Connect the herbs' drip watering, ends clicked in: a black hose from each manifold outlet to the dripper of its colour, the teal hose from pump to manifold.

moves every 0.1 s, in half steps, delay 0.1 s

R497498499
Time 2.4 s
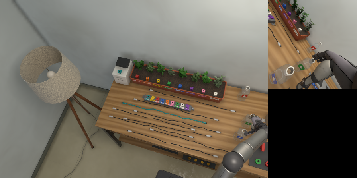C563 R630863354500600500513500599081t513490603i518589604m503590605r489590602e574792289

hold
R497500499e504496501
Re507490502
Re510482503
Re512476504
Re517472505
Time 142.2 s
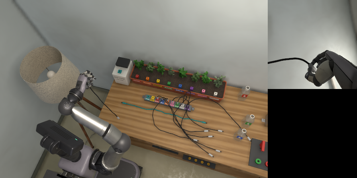C563 R416731381549568554508435575003t515528590i515548591m506538553r492537547e447758308

hold
hold
hold
hold
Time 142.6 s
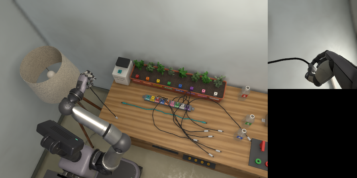C563 R416731381549568554508435575003t515528590i515548591m506538553r492537547e447757308

hold
hold
hold
hold
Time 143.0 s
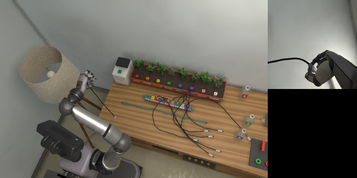C563 R416731381549568554508435575003t515528590i515548591m506538553r492537547e447757308

hold
hold
hold
hold
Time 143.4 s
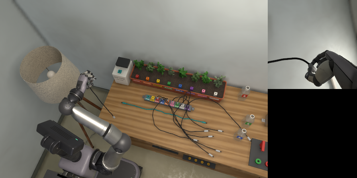C563 R416731381549568554508435575003t515528590i515548591m506538553r492537547e447757308

hold
hold
hold
hold
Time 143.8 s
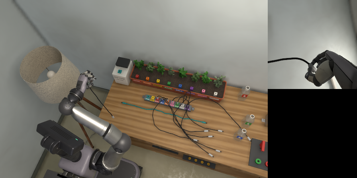C563 R416731381549568554508435575003t515528590i515548591m506538553r492537547e447757308

hold
hold
hold
hold
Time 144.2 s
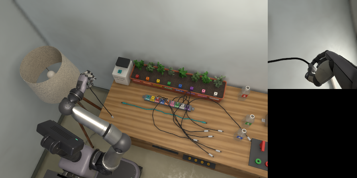C563 R416731381549568554508435575003t515528590i515548591m506538553r492537547e447757308

hold
hold
hold
hold
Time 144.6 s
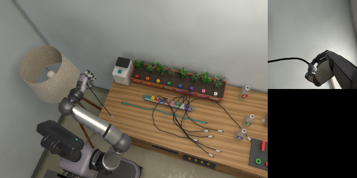C563 R416731381549568554508435575003t515528590i515548591m506538553r492537547e447757308

hold
hold
hold
hold
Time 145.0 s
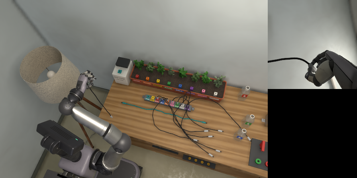C563 R416731381549568554508435575003t515528590i515548591m506538553r492537547e447757308

hold
hold
hold
hold
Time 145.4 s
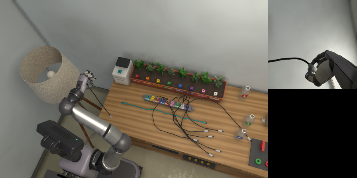C563 R416731381549568554508435575003t515528590i515548591m506538553r492537547e447757308

hold
hold
hold
hold
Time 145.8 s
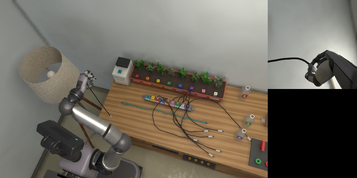C563 R416731381549568554508435575003t515528590i515548591m506538553r492537547e447757308

hold
hold
hold
hold
